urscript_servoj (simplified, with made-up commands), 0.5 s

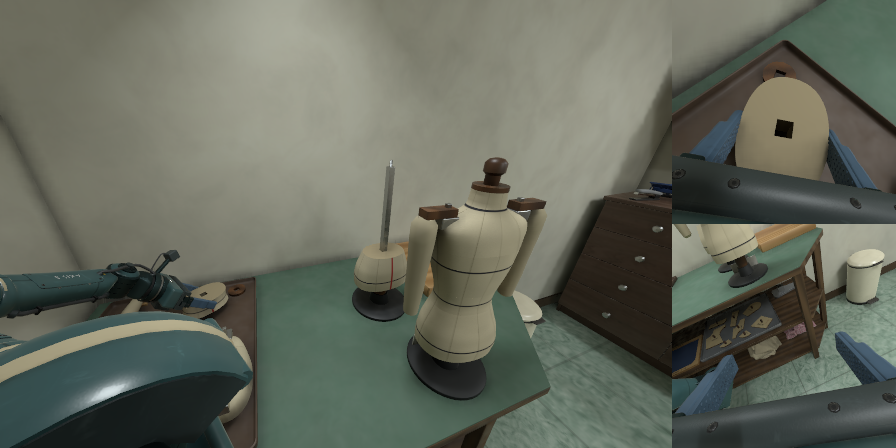R joints -23 20 44 126 -85 87 -53, 319 -315 810, 57 71 -42, 75 -66 -9, 110. L joints 78 124 -111 83 -23 35 -80, 215 709 776, 72 6 -70, 8 -100 0, 85. Torso joints 267. Base. Head 44 23. Camera 96 64 1231, 67 64 -39, 69 -72 0
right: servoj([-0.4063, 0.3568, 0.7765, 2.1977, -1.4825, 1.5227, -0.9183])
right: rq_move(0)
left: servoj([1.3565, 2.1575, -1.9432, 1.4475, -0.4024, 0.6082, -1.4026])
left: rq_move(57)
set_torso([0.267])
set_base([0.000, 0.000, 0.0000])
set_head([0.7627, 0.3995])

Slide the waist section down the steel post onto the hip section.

left: servoj([1.2204, 2.0058, -1.6359, 1.3667, -0.4903, 0.8551, -1.3414])
left: rq_move(81)
set_base([0.000, 0.000, 0.0002])
